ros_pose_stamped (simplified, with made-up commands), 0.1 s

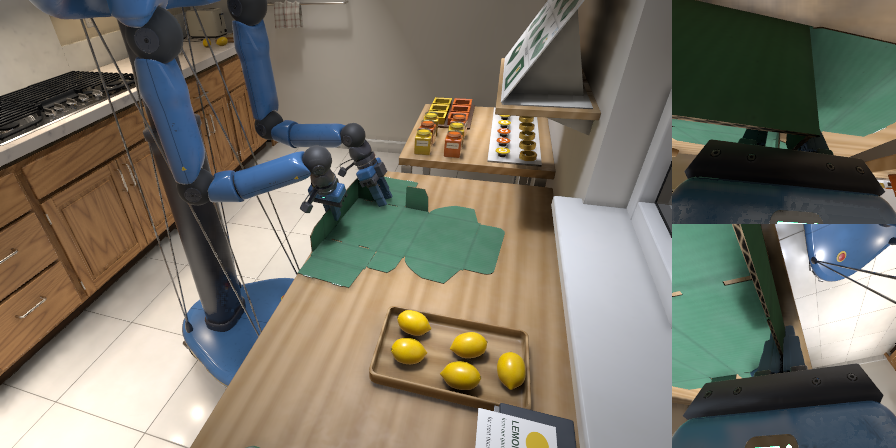R 386 -31 44, 4 34 -94, -99 15 2, 7. L 503 123 20, 45 -7 -89, 17 99 1, 37. Base. Camera 742 -1033 728, -28 78 -56, 95 29 -6
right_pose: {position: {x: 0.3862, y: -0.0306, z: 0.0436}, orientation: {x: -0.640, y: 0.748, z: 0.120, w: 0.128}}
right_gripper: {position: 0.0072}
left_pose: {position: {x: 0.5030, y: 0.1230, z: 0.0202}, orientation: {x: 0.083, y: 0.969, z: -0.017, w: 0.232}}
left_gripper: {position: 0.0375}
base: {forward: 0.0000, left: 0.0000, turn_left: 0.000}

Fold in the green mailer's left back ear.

right_pose: {position: {x: 0.3858, y: -0.0304, z: 0.0425}, orientation: {x: -0.642, y: 0.747, z: 0.119, w: 0.126}}
right_gripper: {position: 0.0004}
left_pose: {position: {x: 0.5040, y: 0.1230, z: 0.0178}, orientation: {x: 0.083, y: 0.969, z: -0.019, w: 0.233}}
left_gripper: {position: 0.0051}
base: {forward: -0.0001, left: 0.0000, turn_left: 0.000}
